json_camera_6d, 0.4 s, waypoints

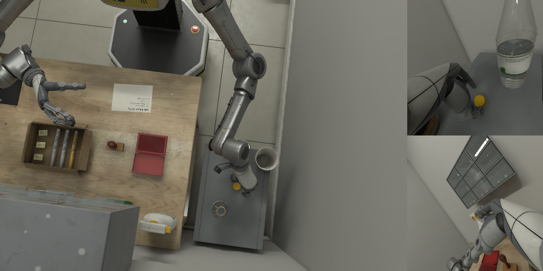R -385 -102 1086, 98 19 10, -12 89 -45, 104, tips 9 -10 133, 25 112 135, 7 113 135, -11 113 131. L 140 207 1446, -18 31 93, -66 -74 12, 32, tips 13 -17 134, 17 -84 135, 6 -47 80, -11 -43 71. Camera 1495, -1 -15 -99
{"right": {"position": [-0.385, -0.102, 1.086], "rotation": [0.169, -0.423, -0.890, -0.124, 0.887, -0.445], "gripper": 0.104, "thumb": [0.009, -0.010, 0.133], "index": [0.025, 0.112, 0.135], "middle": [0.007, 0.113, 0.135], "ring": [-0.011, 0.113, 0.131]}, "left": {"position": [0.140, 0.207, 1.446], "rotation": [-0.727, 0.598, -0.338, -0.664, -0.738, 0.120], "gripper": 0.032, "thumb": [0.013, -0.017, 0.134], "index": [0.017, -0.084, 0.135], "middle": [0.006, -0.047, 0.080], "ring": [-0.011, -0.043, 0.071]}}

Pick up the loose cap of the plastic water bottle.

{"right": {"position": [-0.385, -0.102, 1.086], "rotation": [0.168, -0.424, -0.890, -0.124, 0.886, -0.446], "gripper": 0.104, "thumb": [0.009, -0.010, 0.133], "index": [0.025, 0.112, 0.135], "middle": [0.007, 0.113, 0.135], "ring": [-0.011, 0.113, 0.131]}, "left": {"position": [0.139, 0.210, 1.456], "rotation": [-0.726, 0.599, -0.339, -0.665, -0.736, 0.124], "gripper": 0.032, "thumb": [0.014, -0.017, 0.134], "index": [0.016, -0.085, 0.135], "middle": [0.006, -0.047, 0.081], "ring": [-0.011, -0.044, 0.071]}}
